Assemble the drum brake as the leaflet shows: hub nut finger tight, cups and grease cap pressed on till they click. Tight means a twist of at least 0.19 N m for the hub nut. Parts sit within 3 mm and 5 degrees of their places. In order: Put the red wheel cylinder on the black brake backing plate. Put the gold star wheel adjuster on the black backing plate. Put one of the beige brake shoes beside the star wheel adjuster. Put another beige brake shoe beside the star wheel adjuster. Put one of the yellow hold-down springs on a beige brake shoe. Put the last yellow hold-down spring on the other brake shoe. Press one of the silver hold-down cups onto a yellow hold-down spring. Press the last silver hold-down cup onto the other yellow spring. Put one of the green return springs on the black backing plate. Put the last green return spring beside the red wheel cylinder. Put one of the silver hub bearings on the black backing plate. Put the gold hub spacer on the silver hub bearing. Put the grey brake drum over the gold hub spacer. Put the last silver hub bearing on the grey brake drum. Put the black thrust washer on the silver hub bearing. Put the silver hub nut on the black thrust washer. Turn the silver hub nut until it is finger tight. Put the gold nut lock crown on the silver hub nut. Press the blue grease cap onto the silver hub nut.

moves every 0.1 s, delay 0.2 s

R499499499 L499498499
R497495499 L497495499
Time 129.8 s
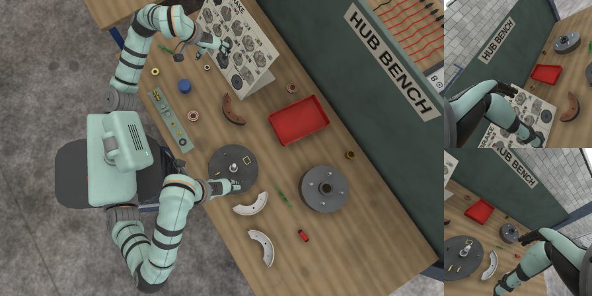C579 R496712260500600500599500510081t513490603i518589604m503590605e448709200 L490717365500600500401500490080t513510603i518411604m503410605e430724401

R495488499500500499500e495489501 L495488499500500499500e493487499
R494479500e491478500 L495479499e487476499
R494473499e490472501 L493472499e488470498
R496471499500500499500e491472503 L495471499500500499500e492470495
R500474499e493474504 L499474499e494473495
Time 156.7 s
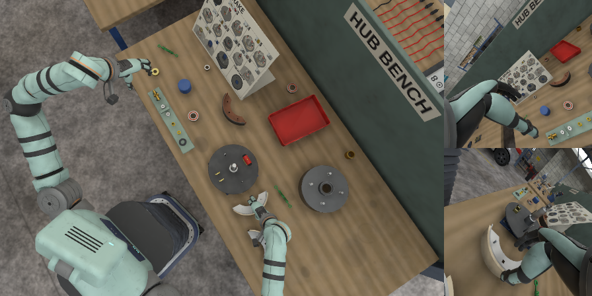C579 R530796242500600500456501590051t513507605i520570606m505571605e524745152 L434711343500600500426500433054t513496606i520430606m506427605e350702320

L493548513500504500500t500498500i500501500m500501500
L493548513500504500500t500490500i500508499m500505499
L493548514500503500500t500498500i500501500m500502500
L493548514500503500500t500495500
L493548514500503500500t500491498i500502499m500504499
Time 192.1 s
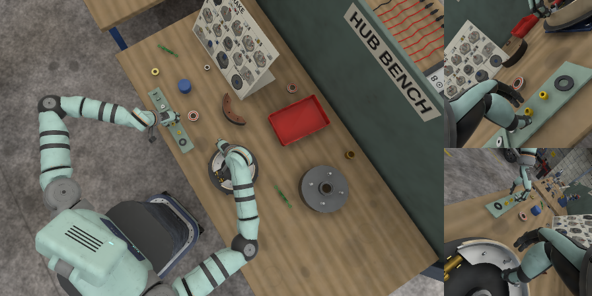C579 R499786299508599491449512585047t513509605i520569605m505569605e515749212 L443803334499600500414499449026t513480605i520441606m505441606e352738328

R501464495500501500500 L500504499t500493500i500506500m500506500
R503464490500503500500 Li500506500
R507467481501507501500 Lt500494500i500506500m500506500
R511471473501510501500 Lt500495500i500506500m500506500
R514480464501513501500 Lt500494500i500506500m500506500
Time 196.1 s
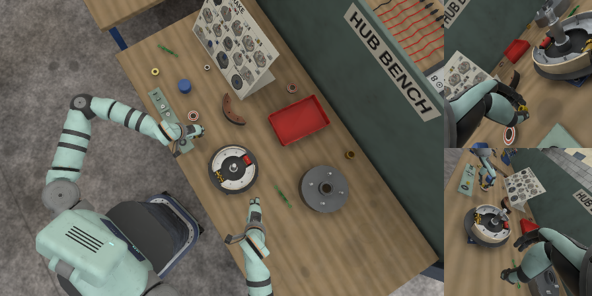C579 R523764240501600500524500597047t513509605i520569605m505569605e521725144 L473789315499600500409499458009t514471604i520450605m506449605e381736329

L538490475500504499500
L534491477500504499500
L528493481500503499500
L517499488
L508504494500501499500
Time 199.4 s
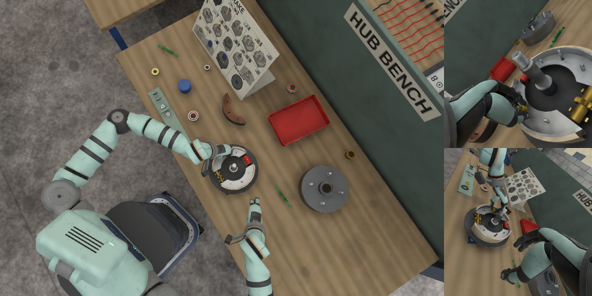C579 R523764240500600500524499597047t513509605i520569605m505569605e521725144 L500794298502600500406502466008t514471604i520450605m505450605e408743318

Lt500501500i500499500m500499500
Li500499500
Lt500502499i500498499m500498499
Lt500502500i500498500m500498500
Lt500504500i500496500m500496500
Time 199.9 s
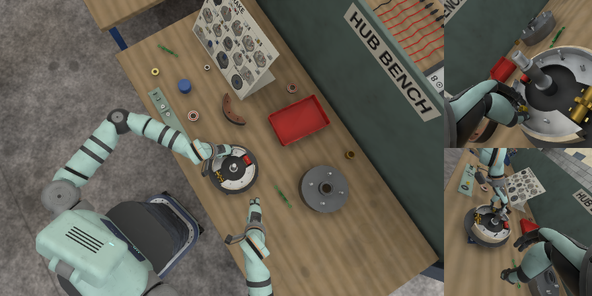C579 R523764240500600500524499597047t513509605i520569605m505569605e521725144 L500794298502600500406502466012t514473605i521448606m505448605e408743318

Li500496500m500497500
hold
hold
Lt499501500
Lm500499500
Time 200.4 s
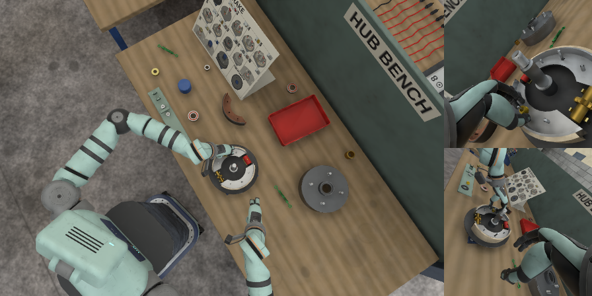C579 R523764240500600500524499597047t513509605i520569605m505569605e521725144 L500794298502600500406502466021t513477604i521444605m505444605e408743318

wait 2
R491501508t500506500i500495500m500495500 L498487500
R483505518m500490500 L497476500
R475508527500499500500t500506500i500495500m500493500 L490471503
R469509532t500505500i500495500m500495500 L481471508
R466510535500499500500t500504500i500495500m500497500 L468476513500499500500e473482514
R466511537500499500500t499504500 L457483517500498500500
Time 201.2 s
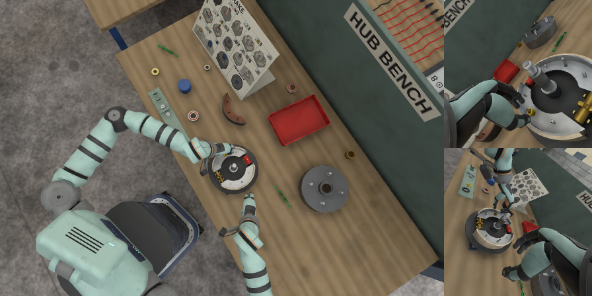C579 R517766247500600500524500597036t513514605i520564605m505562605e524729152 L498786298502600500406502466021t513477604i521444605m505443605e406739320

R466511537t500504499m500498500 L452488518500498501500
R466511536501498499500t500502500m500499500 L452490519
R466512536 L453489519500499501500
R466512536 L453489518499498501500
R467511536500499500500m500501500 L452489518499498501500
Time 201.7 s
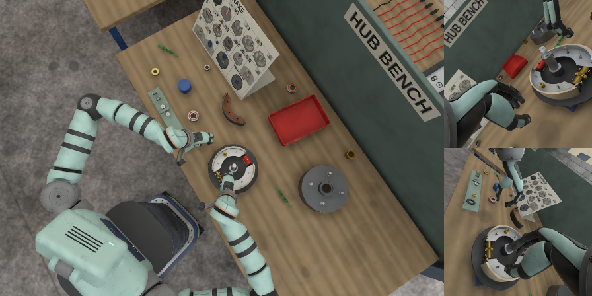C579 R498774269500600500521500598026t513520604i520559605m505558605e527738184 L474777309503600501407503464021t513477604i521444605m505443605e380730329

R467512535 L452489519
R467512535501499500500 L453489518500499502500
R468511535501498500500 L453489518500498502500
R468512535 L453489518500498501500
R468512535 L454489518500498501500
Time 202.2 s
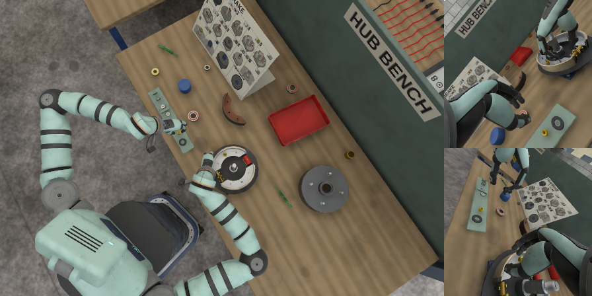C579 R481781288501600499520501598027t513520605i520559605m505559605e520743205 L451772318502600501408502461021t513477604i521444605m505443605e357725329

R468512536502499500500 L454488518
R468511535 L454489518499498501500
R468511535501499501500 L455489517
R469511534501498501500 L459490515500499501500
R473511530 L469492511500499501500
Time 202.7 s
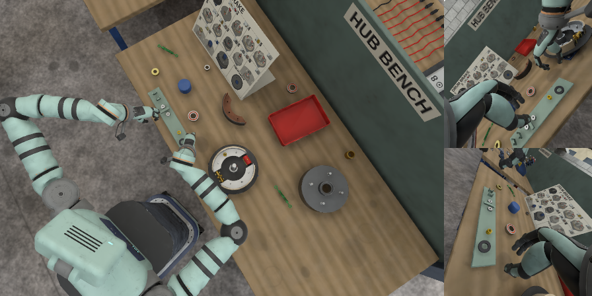C579 R464788308501600499518501598027t513520605i520559605m505559605e504747226 L426767329501600500409501458021t513477604i521444605m505443605e330717317

R478510525 L480494507500499501500
R487509516 L491496503
R495508507
R499506502
R500504499
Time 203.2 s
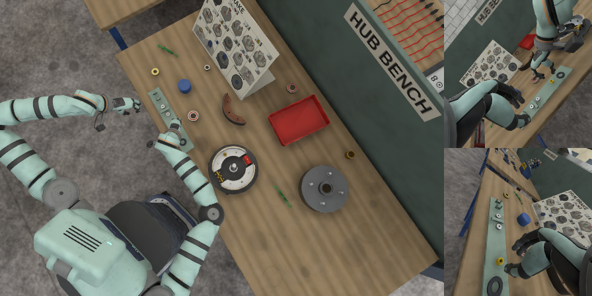C579 R450795324500600499516501599027t513520605i520559605m505559605e486751238 L411764335500600500410500457021t513477604i521444605m505443605e319711307

hold
L499498499
hold
hold
hold
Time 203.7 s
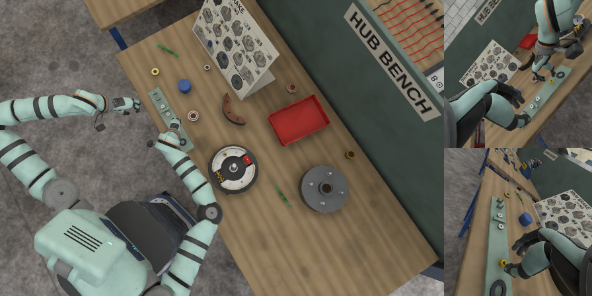C579 R449797324500600500516500599027t513520605i520559605m505559605e486752238 L411764335500600500410500457021t513477604i521444605m505443605e319711307

hold
hold
R501498498 L501498497
L502498497
R501498498
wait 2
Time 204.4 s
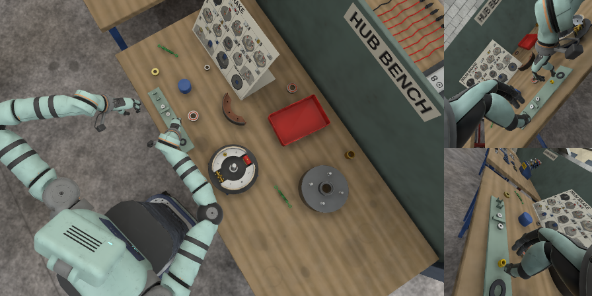C579 R450797324500600500516500599027t513520605i520559605m505559605e486752238 L412764334500600500410500457021t513477604i521444605m505443605e320711307

R500506499
R501513499500499500500
R501516499
R500515498
R500512498
R500508498
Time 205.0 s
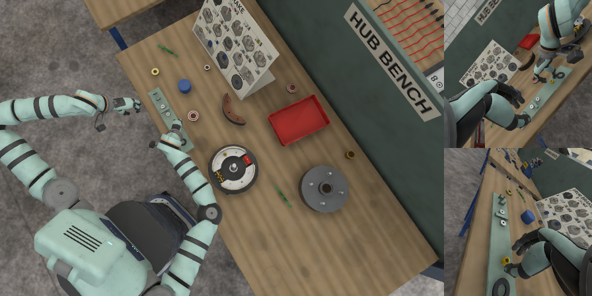C579 R450802325500600500515500599027t513520605i520559605m505559605e486754237 L412764334500600500410500457021t513477604i521444605m505443605e320711307

R500504499
hold
hold
R500498498t500504500i500497500m500498500
Rt500506500i500495500m500495500
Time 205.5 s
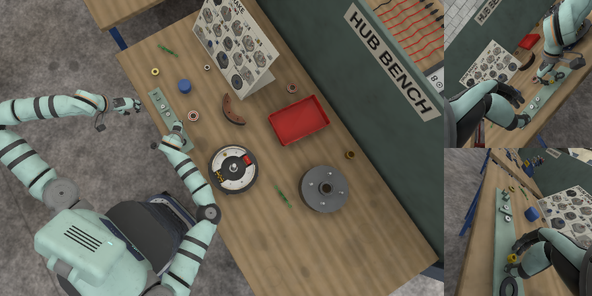C579 R450807325500600500515500599027t513520605i520559605m505559605e485757237 L412764334500600500410500457021t513477604i521444605m505443605e320711307

Ri500495500
Rt500505500i500495500m500495500
Rt500505500i500495500m500495500
Rt500505500i500495500m500495500
Rm500495500
Rt500502499i499498499m500500499
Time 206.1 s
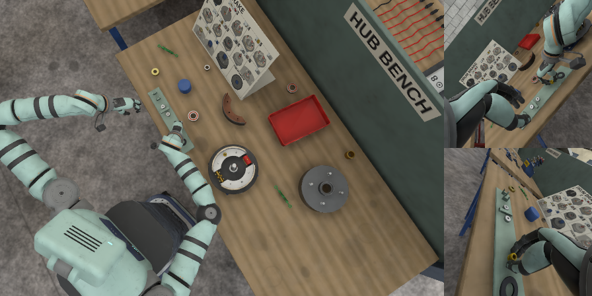C579 R450807324500600500515500599013t513527605i520552605m505553605e485757237 L412764334500600500410500457021t513477604i521444605m505443605e320711307

Rt500507498i499497499m500499499
Rt501511496i499495498m500497498
Rt501513496i499494498m500495498
Rt501511496
hold
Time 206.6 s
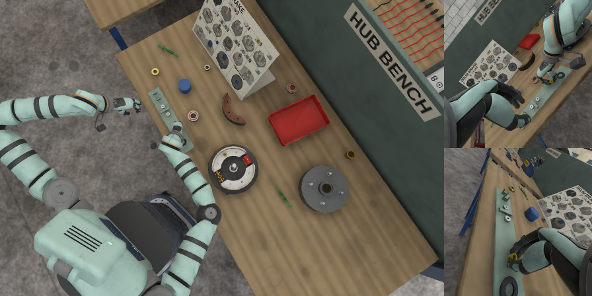C579 R450807324500600500515500599010t513529605i520551606m505551605e485757237 L412764334500600500410500457021t513477604i521444605m505443605e320711307

hold
R500487498
R501474497
R508467492500502500500e512482499
R516466485500505500500
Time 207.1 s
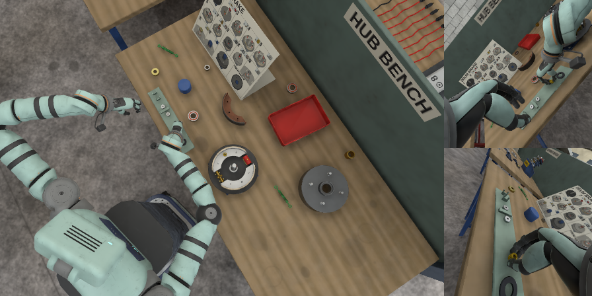C579 R450805324500600500515500599009t513529604i521551605m506551605e485756237 L412764334500600500410500457021t513477604i521444605m505443605e320711307

R526470477500508500500
R535474471500510500500
R538476468500511500500
R538477468499512500500
R538477468499512500500
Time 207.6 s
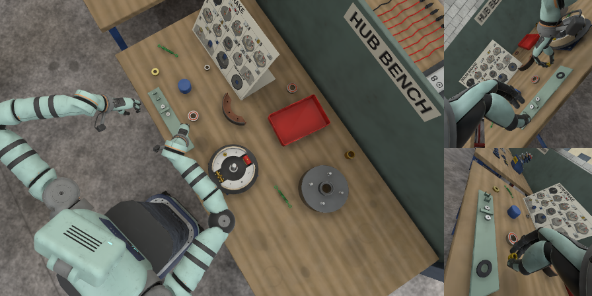C579 R461789315500600501526499597009t513530604i521551605m506551605e498748231 L412764334500600500410500457021t513477604i521444605m505443605e320711307

R538476468499511500500
R538476468499511500500
R539477468499511500500
R539477467499512500500
R539477467499512500500
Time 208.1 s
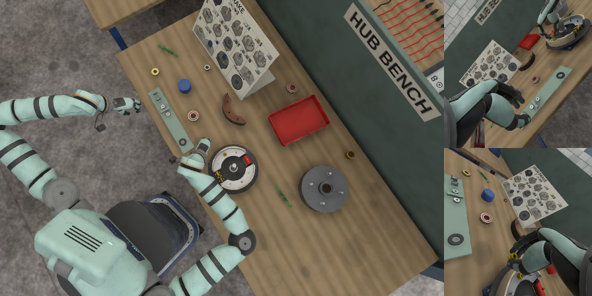C579 R482777299500600501546499589009t513530604i521551605m506551605e514740216 L412764334500600500410500457021t513477604i521444605m505443605e319711307

R538478468499511500500
R538481468499511500500
R538489468499512500500
R537501469499511500500t502510497m499494498
R530517475499509500500
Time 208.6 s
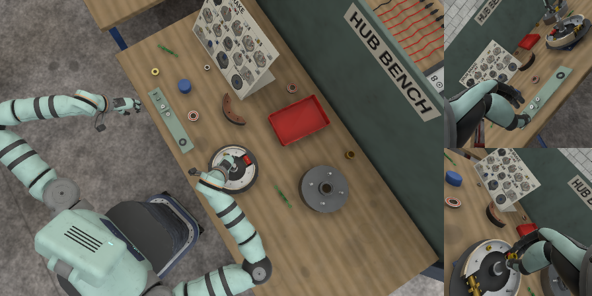C579 R503766281500600501563499577009t513530604i521551605m506551605e523731197 L412764334500600500410500457021t513477604i521444605m505443605e319711307

R522529482500507500500
R513535489500504500500
R506535494
R502526497
R500517498
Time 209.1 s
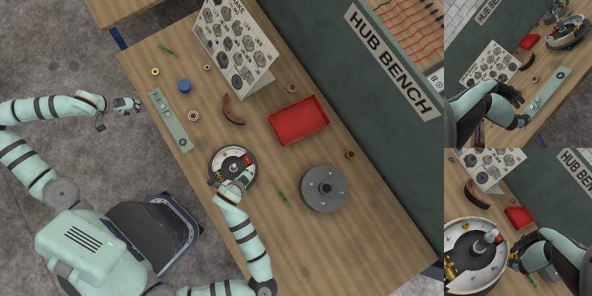C579 R517778270500600500574500567008t513529604i521551605m505550605e527738183 L412764334500600500410500457021t513477604i521444605m505443605e320711307

R499509498
R499505499
hold
hold
hold
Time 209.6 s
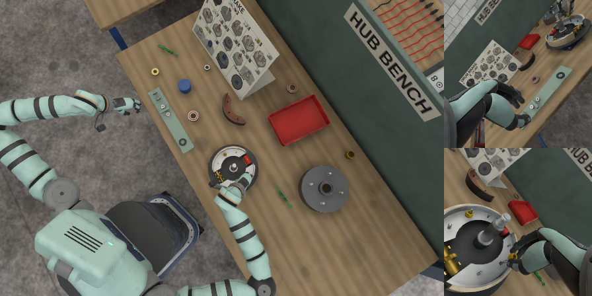C579 R517786269500600500574500567008t513529604i521551605m505550605e527742183 L412763334500600500410500457021t513477604i521444605m505443605e319711307

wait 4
R500499498501501499500
R499500498502501498500
R499500498502500497500
R499500498502500497500
R499500498502500498500t500510497i498493498m500496498
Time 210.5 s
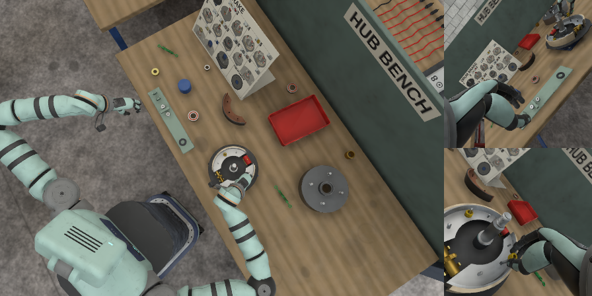C579 R517786269501600501575498567008t513529604i521551605m505550605e527742183 L412764334500600500410500457021t513477604i521444605m505443605e319711307

R499500498502500498500
R499503498
R499506498501500499500
R500509498
R500511498
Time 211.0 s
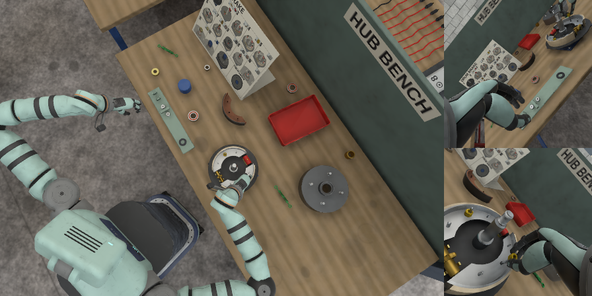C579 R517788269506600505574493566009t513529604i520550606m505550605e526744182 L412764334500600500410500457021t513477604i521444605m505443605e320711307

R500510499
R500507499
R500503499
hold
hold
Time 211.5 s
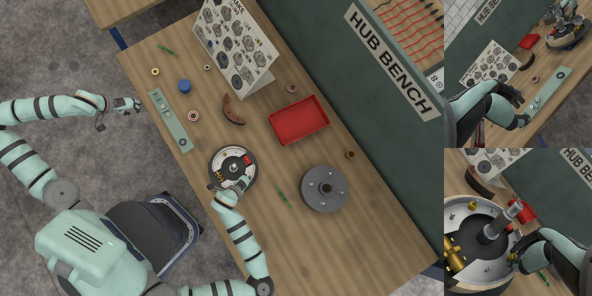C579 R517793269506600505574492566009t513529604i520550606m505550605e526747182 L412764334500600500410500457021t513477604i521444605m505443605e320711307

hold
Rt500505499i500497499m500498499
Rt500501500i500499500m500499500
Rt500499500i500501500m500501500
Rt500499500i500502500m500502500
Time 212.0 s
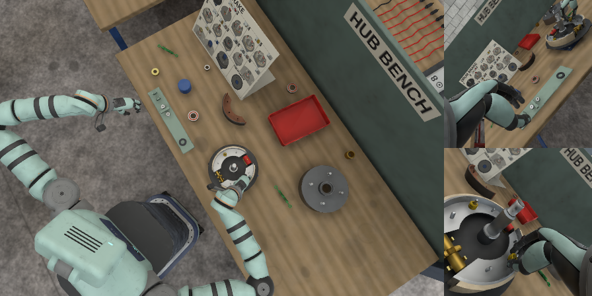C579 R517794269506600505574492566010t512528605i520551606m505550605e526747182 L412764334500600500410500457021t513477604i521444605m505443605e320711307

Rt500498500i500503500m500503500
Rt500498500i500503500m500503500
Rt500496500i500504500m500504500
hold
hold
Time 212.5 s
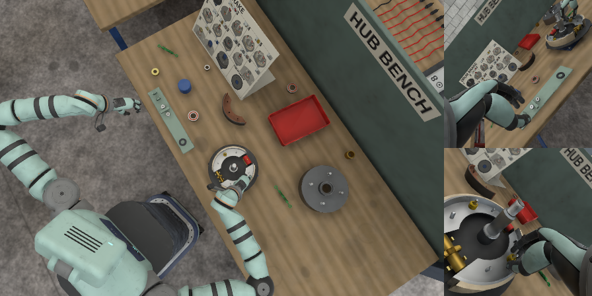C579 R517794269506600505574492566017t512525605i520555606m505554605e526747182 L412764334500600500410500457021t513477604i521444605m505443605e320711307

hold
Rm501501501
hold
Rm501500500
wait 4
R499499499
hold
hold
hold
R500487498 L505508504500498500500t500505500i499496500m500496500
R502476494500498500500 L511519511500495500500
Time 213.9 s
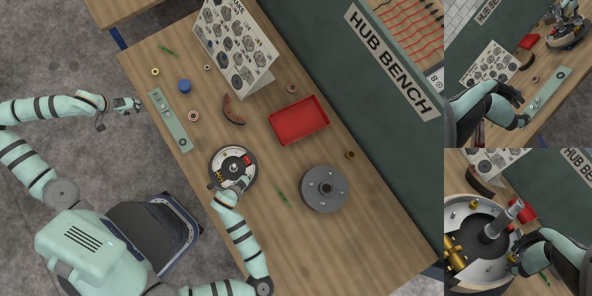C579 R517794269506600505574492566021t512523605i520557606m506556605e526747182 L412764334500600500410500457021t513477604i521444605m505443605e320711307

R511476480499494500500 L517529517500493500500
R520480464498490501500 L521536521501492500500
R525483456498488502500 L523538522501491500500e530524526
R526484453498488502500 L523538523501490500500e530523523
R526484453498488502500 L521536521501491500500e529524520
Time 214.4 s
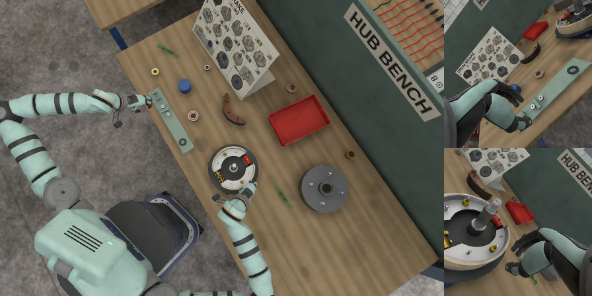C579 R523784259505600504567494574021t512523605i520557606m506556605e527740170 L420778343500600500415500447030t512482604i520440605m505440605e327718316

R525485454498487502500 L519532519501492499500
R524484457498487502500 L514523514501494499500
R523484460498489501500 L508514509501496500500
R517487468499492501500 L504507504
R512492478499494501500 L501503502501499500500
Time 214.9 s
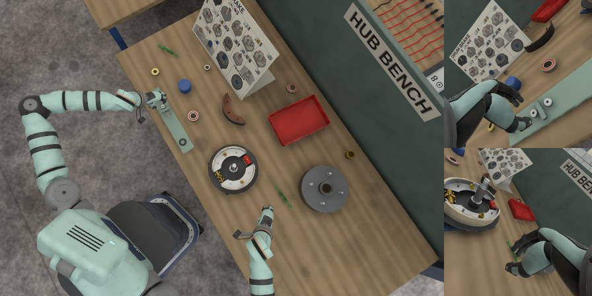C579 R536776235501600501548498588021t512523605i520557606m506556605e520727141 L430795353500600499423499436030t512482604i520440605m505439605e341729325

R506496489 L500501501
hold
hold
R499498499
hold
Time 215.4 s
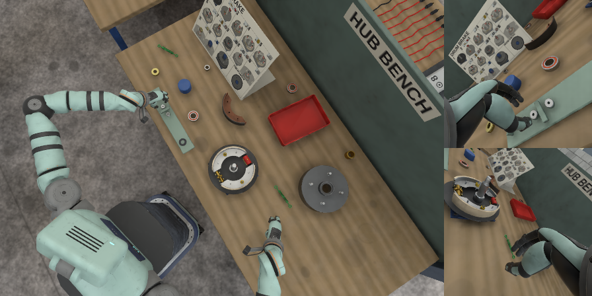C579 R541774227500600500541500591021t512523605i520557606m506556605e515721134 L431797354500600500424500435030t512482604i520440605m505439605e343731326

hold
hold
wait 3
R498499499 L499499500
hold
hold
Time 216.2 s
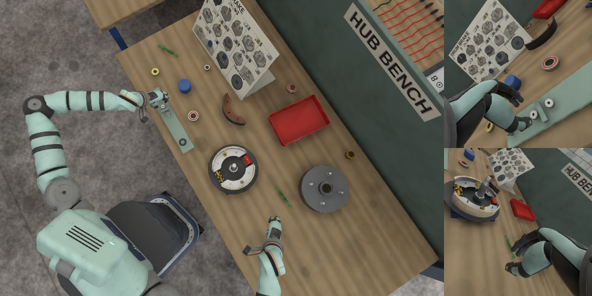C579 R541773227500600500541500591021t512523605i520557606m506556605e515720133 L431797354500600500424500435030t512482604i520440605m505439605e343731326

hold
L499506499
L498514499
L498516500500500499500
L499515500
L500512499
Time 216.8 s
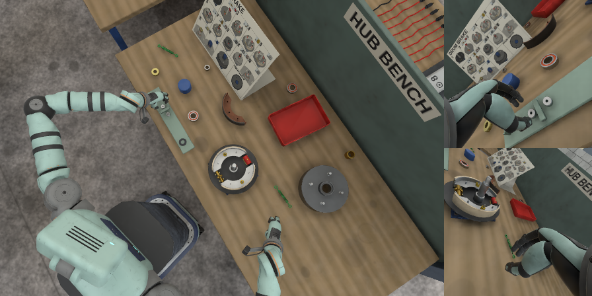C579 R540774226500600500541500591021t512523605i520557606m506556605e515720133 L431801355500600500424500435030t512482604i520440605m505439605e344734326

L499510499
hold
L499500499
hold
Lt500495500i500504500m500504500
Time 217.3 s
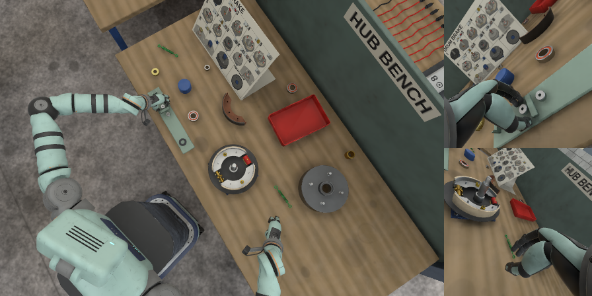C579 R540774227500600500541500591021t512523605i520557606m506556605e515720133 L431807355500600500424500435030t512482604i520440605m505439605e344736327

hold
Lt500495500i500504500m500504500
Lt500496500i500504500m500504500
Lt500496500i500504500m500504500
Lt500496500i500505500m500504500
Lt500496500i500505500m500504500
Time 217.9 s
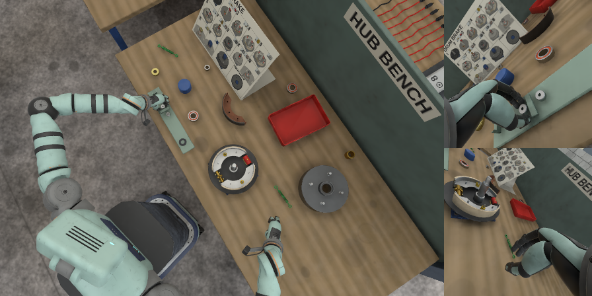C579 R540774226500600500541500591021t512523605i520557606m506556605e515720133 L431807355500600500424500435020t513477604i520444605m505444605e344736327

Lt500499500i500501500m500504500
Lt500501500i500499500m500504500
Lt500496499i500503499m500501500
Lt501489497i499506498m500503498
Lt501486496i499507498m500504498
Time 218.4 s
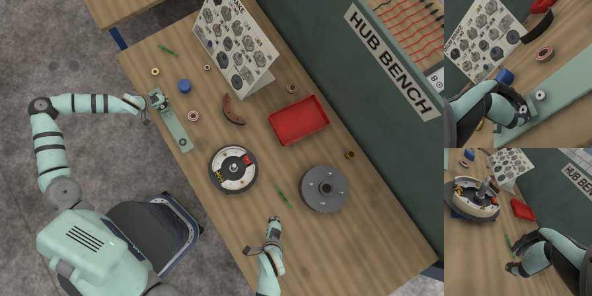C579 R540774226500600500541500591021t512523605i520557606m506556605e515720133 L431807355500600500424500435015t513476605i520447606m505450605e344736327

Lm500504498
hold
Li499507498
hold
Lt502488496m500505498
L500493499t502487496
L500481499
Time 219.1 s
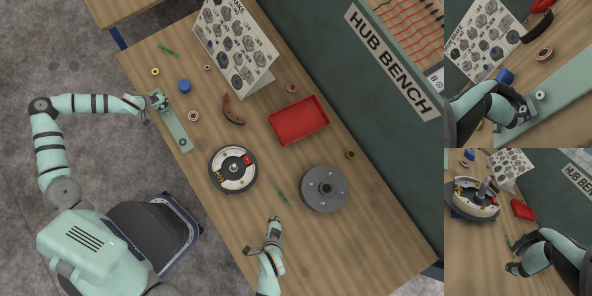C579 R540774226500600500541500591021t512523605i520557606m506556605e515720133 L431807355500600500424500435012t512474604i520449605m505450605e344736327

L503472496i498508497
L510468489t501487496
L520470479m500506497
L530476470t502486495
R500499500 L535481465t502485495i499509497
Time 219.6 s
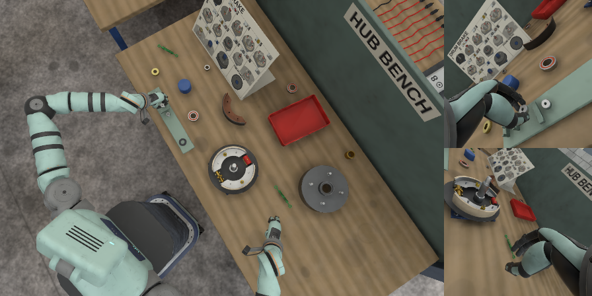C579 R540774227500600500541500591021t512523605i520557606m506556605e515720133 L433797352501600500424501435012t513473604i520449605m505450605e344732326

L536482464t502484495
L535482464
L535482464e541496503
L535482464
L535482464500501500500
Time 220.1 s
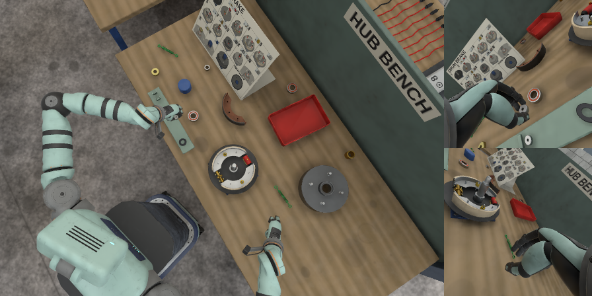C579 R541774227500600500541500591021t512523605i520557606m506556605e515721134 L451787334500600500424500434011t513473604i521449605m506450605e360732330

L535484464
L535483464
L534482465
L534482465
L534482464500501499500
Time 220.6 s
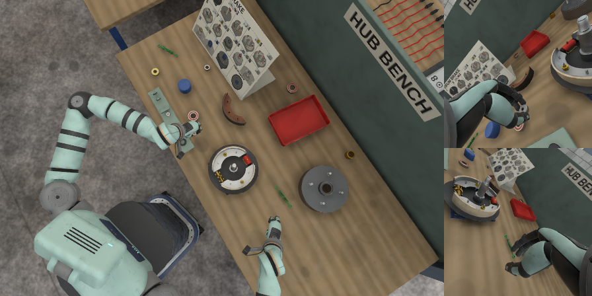C579 R541774227500600500541500591021t512523605i520557606m506556605e515720134 L471778315500600500424500435011t513473604i521449605m506450605e384729328

L534482464
L534482465
L534482465
L534484465
L534486465
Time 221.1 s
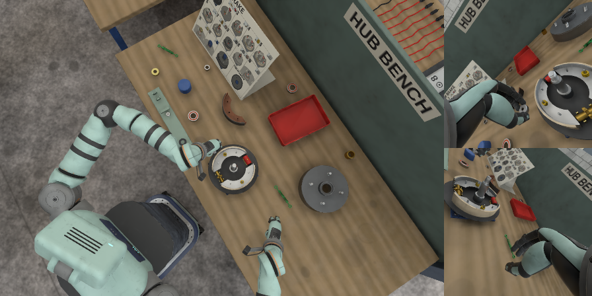C579 R541774226500600500541500591021t512523605i520557606m506556605e515720134 L491769295500600500424500436011t513473604i521449605m506450605e408723318

L533493466
L531503467
L527516472
L520528480500501498500
L512535488
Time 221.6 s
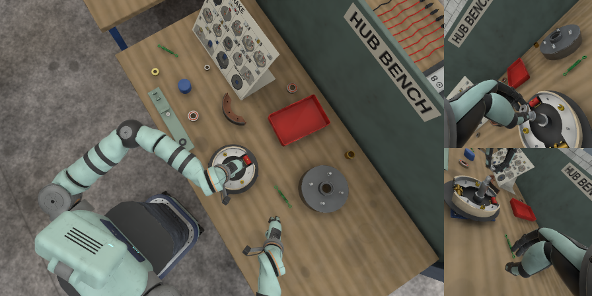C579 R541774226500600500541500591021t512523605i520557606m506556605e515720134 L512766274500600500424500436011t513473604i521449605m506450605e430722296

L505536494
L501531498
L499521500
L498512500
L498507500
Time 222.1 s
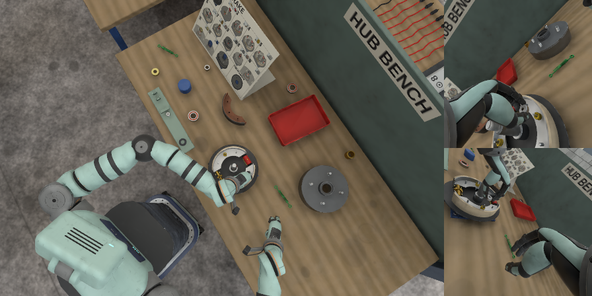C579 R541774227500600500541500591021t512523605i520557606m506556605e515720134 L517782269501600500423501436011t513473604i521449605m506450605e433732292

L498503500
hold
hold
hold
hold
hold
